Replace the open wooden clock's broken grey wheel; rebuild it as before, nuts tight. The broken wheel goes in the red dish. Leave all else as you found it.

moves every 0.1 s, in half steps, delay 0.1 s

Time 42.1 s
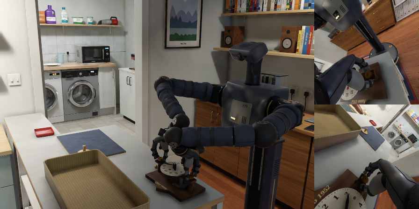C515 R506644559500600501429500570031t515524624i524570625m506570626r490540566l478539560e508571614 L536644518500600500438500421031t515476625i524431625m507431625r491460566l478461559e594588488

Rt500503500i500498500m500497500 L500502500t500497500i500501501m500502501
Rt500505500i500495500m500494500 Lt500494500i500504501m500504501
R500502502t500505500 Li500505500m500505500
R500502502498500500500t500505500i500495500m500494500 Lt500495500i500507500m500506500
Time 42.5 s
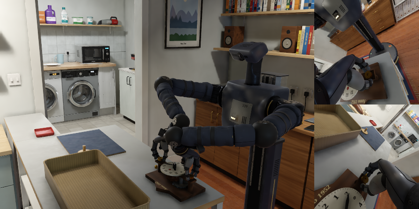C515 R506644559500600501428500570024t515527624i524567625m506565626r490540566l478539560e508571614 L536644518500600500438500421024t515472625i524433626m507434626r491460566l478461559e594588488

Rt500502500i500495500m500494500 Lt500495500i500507500m500506500
Rt500499500i500495500m500499499 Lt500498499i500502499m500501499
Rt500504499i500499500m500497499 Lt500494498i499503498m499502498r499500499
Rt501509498i499498499m500496498r500501498l500500499 Lt501489497i499504498m499504498r500500497l501500497
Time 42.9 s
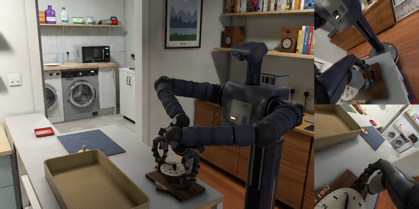C515 R505644560500600500429500570021t515527625i524563626m507563626r490540566l478539560e508571615 L536644518500600500438500421020t515472625i524437626m507436626r490460566l478461559e594588488

R502502500500496500500t501511497i499497498m500495498r500500497l501500497 L500502500500498500500t501491498r500500497
R500502500500462500500r500500497 L500500500500464500500r500500497
R498502500500418500500t500508498r500500497l501501497 L500502500500418500500r500500497l501500498e560498456
R500500500500396500500t500509498r500500497e485470569 L502502500500396502500m500504498r500500497l501499498
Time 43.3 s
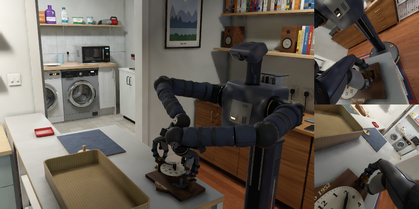C515 R505645559500600500416500553019t515529624i524563625m507562626r490540563l479539557e507569620 L536644518500600500455500411019t515470624i524436626m506437625r490460562l479461556e600589483

R500500500500392500500r500500497l500500498 L502500500500390502500t501490497i499506498r500500497l500499498
R500502500500392500500t500511497i499496499m499494498r500500497l500500498e484482594 L500502500500390500500t502489497m500505498r500500497l500500498e593482457
R500500500500392500500t500512497i499495499l500500498 L500502500500392502500l500500498
R500500500498404500500m500493498r500501497l500501498e492498592 L500500500500404502500r500499498l500499498e567456481
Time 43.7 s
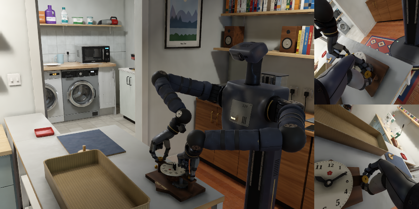C515 R505644559500600500403500474018t515530624i524563625m506562626r490540560l479540554e503566639 L536644518501600499535499407018t515470624i524436625m506437625r491460559l479460553e619585474

R500502500498420500500l500501498 L500500500502418502500
R500502500500428500500m500493497 L500502500500426502500e527442500
R500502500500432500500r500501499l500501499 L500502500500432502500r499499499l500499499
R502502500500438498500e508482535 L500500500502438500500e507458505
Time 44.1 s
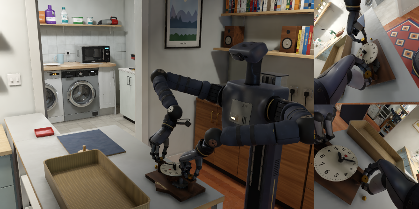C515 R505644559500600501436500423018t515530624i524563625m506562626r490541557l478541552e503566653 L537644518500600499583499444018t515470624i524436625m506437625r491459557l479459552e626574474

R502502502500440498500 L500502500502440500500e502492502
R502502502500442500500r500501499 L500502500500440500500i498507498r500498499e503520495
R500502500500444500500 L500500500500442500500e499536494
R500502500500446500500e495522513 L500502500500446500500
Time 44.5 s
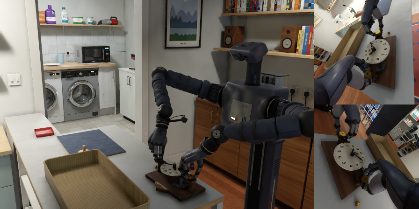C515 R506644560500600500477500403018t515530624i524563625m506562626r490542556l478542551e505563656 L537644518500600500599500486018t515470624i524436625m506437625r490457556l478458551e626577473

R500502500500448500500e487558523 L500502498500448502500
R500502500500448500500t499510497m500494498r499501500e486572520 L498500500500446502500
R500502500500438500500t499508498i499496499m500495498e488576509 L498500500500438500500
R500502500500426500500 L500502498500428500500
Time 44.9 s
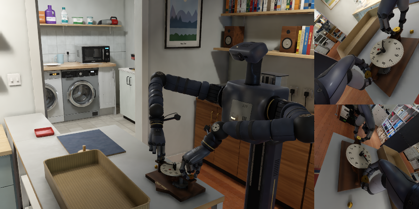C515 R506644559500600501517501401018t515530624i524563625m506562626r490543556l478542551e502578659 L537644518500600500596500527018t515470624i523436625m506437625r490457556l478458551e620578474

R500502502498420500500 L500502498500420500500
R500502500498408500500e493532442 L500502500500408500500
R500502500500396500500t499509498 L500502500500396498500e408506547
R500502500500390500500i500495499m500494498 L500502498500392498500e409502553
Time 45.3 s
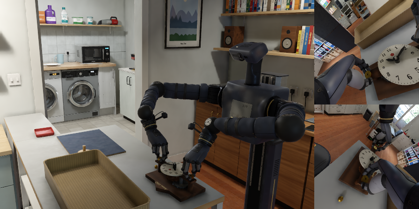C515 R506644559500600500573500432018t515530624i523564625m506563626r489543556l478542551e500586647 L537644518499600500560500580018t515470624i523437625m506437625r490457556l478458551e604580482

R500504500500388500500t499510497 L500504500500390498500e421472557
R500502502500388502500i499494498m500493497 L502502500500390500500e429440567
R500502502500398502500t499511497 L502502500500398500500e442432568
R500502500500436502500t500511497 L502500500500436500500
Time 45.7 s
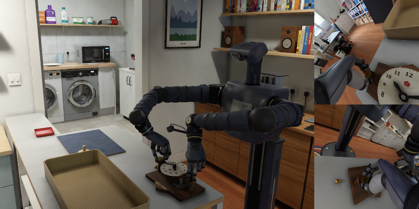C515 R506644559501600499600499509018t514530624i524563625m506563626r489543556l478542551e503587625 L536644518500600500481500598018t515470624i523437625m506438625r490457556l478458551e588571495

L502500500500478500500
Rt500509498i499496499m500494498
Rt500507498m500495498
Rt500506499i500497500m500496499 Lt500492498i500505499m500503499
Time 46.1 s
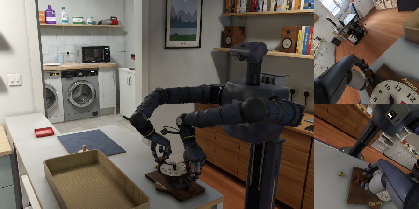C515 R506644559500600500596500527018t514530624i524563625m506563626r489543556l478542551e503587623 L536644518499600500463500593018t515470624i523437625m506438625r490457556l478458551e587570497

Rt500502500i500499500m500499500 L500502498t500497500i500502500m500501500
R498502500500508500500t500499500i500501500m500501500 L500502498500508500500t500501500i500499500m500499500
R498502500500546500500t500498500i500502500m500502500 L498502498500546500500t500502500i499498500m500498500e518478490
R500502500500586500500t500497499i500503499m500503499 L498502498500588500500t500503500i500496500m500496500
R500502502500606500500t500496500i500503500m500504500 L500500500498606500500t500503500i500495500m500495500e555472461
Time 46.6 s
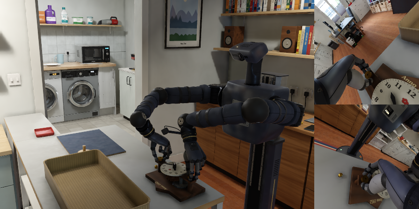C515 R505644559500600500600500503022t514528625i524566626m506565626r489543556l478542551e501588631 L536644518500600500487500599023t515473625i523435625m506436625r490457556l478458551e591567494

R500502502500610500500t501496500i500504500m500504500r500498503l501498502 L502500502498610500500t500503500m500495500r500502503l501502502
R502500500500610500500r500499503l500499502e497482603 L502502502500610500500r500503504l501503503e579482449
R502500498498608500500r500498506l501498505 L502504500500606500500t500501500r500502507l500501504
R502500500498596498500l500500504e508456570 L502500500500594500500l500501503
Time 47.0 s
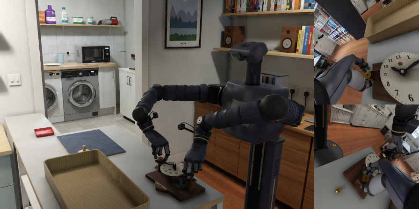C515 R505644559499600501570501429030t515524624i524570625m506569626r490542559l478540553e500585652 L536644518500600499565500576031t515476625i524431625m506430625r490459559l479461553e607564483

R502502500498582498500r500500504l500500502 L500502500500580500500r500501503
R500502500498574500500r500500502l500500502e510440526 L500502498500572500500r500500502l500500502e560498476
R500502500500566500500r500500502 L500502498502566500500r500500502l500500502
R502500500500560500500r500500502 L500502500502560500500r500500502e535486492
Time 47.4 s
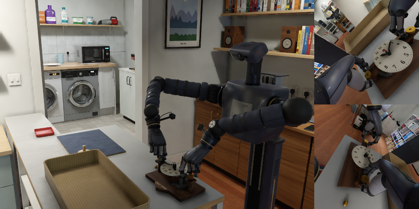C515 R505644559500600500516500401031t515524624i524570625m506569626r490541564l478540557e502573659 L536644518500600499597500525031t515476625i524431625m506430625r490460564l478461557e620565478

R504502501500558500500l501500501e506474501 L500502500500558500500l501500502e523474501
R502502502500556498500r500500501l501500501e499510504 L500502500500556500500r500500501
R498502500500554498500e494532501 L498502500500554500500
R498502498500552500500l500499501e493534497 L498500498500550502500l500500501e509508494
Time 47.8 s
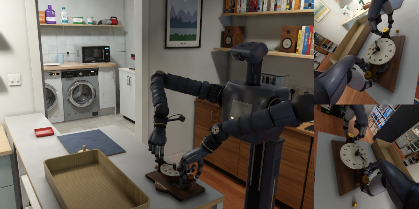C515 R506644560501600500473501404031t515524624i524570625m506569626r490541566l479540559e502573659 L536644518501600499598499482031t515476625i524431625m506430625r490460566l479461559e622560478

R500502498500552502500 L498502498500550502500e516546480
R500502498500552502500 L502504500500550500500e513572477
R500502498500558500500 L504504499500558498500e509588477
R502502500500568500500 L502502500500570500500
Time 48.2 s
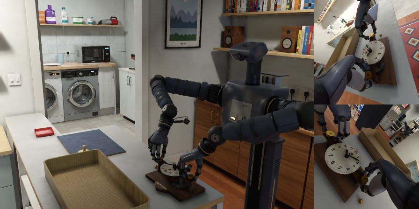C515 R505644560500600500438500422031t515524624i524570625m506569626r490541566l478539560e501576654 L536644518500600499585499447031t515476625i524431625m506430625r490460566l479461560e625575474

R500502500500576500500 L500502500500578500500
R500504500500590500500 L498504500500590500500
R500504500500602500500e507500402 L500504500500602500500e430530524
R500504498502608500500 L500502500500610500500
